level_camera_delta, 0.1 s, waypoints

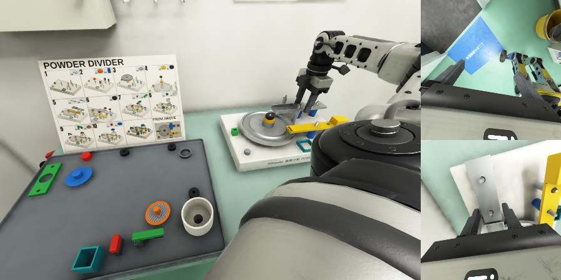R 349 320 553, 0 100 0, 18 0 -98, 49. L -428 225 -287, 0 100 0, 68 0 73, 110. Base. Head -47 42. Camera 423, 0 67 74, 100 0 0

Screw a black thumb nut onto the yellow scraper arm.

R497481497501501500500 L500500499500500500500 B500500500 E501500
